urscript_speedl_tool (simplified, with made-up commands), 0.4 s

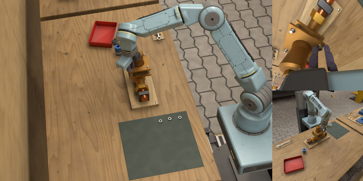R -83 1320 1237, 2 100 3, -54 4 -84, 16. Base. Camera 1480, -4 77 64, 100 5 0

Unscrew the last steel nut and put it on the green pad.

speedl(in_tool([0.014, -0.001, 0.000, -0.01, 0.01, 1.60]), a=5)
rq_move(160)
set_base([0.000, 0.000, 0.000])
